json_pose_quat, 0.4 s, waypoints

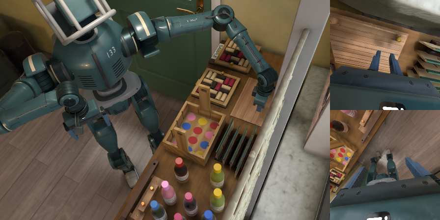R 333 -115 352, 0 0 -100, 0 -100 0, 110. L 398 574 70, -2 1 -100, 60 -80 -2, 25. Base. Camera 968 6 1221, -55 13 -82, 42 90 -13
{"right": {"position": [0.333, -0.115, 0.352], "rotation": [0.000, -1.000, 0.000, 0.000], "gripper": 0.110}, "left": {"position": [0.398, 0.574, 0.070], "rotation": [0.007, -0.949, -0.316, 0.009], "gripper": 0.025}, "base": [0.000, 0.000, 0.000]}

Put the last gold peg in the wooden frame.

{"left": {"position": [0.451, 0.577, 0.068], "rotation": [0.008, -0.949, -0.316, 0.007]}}
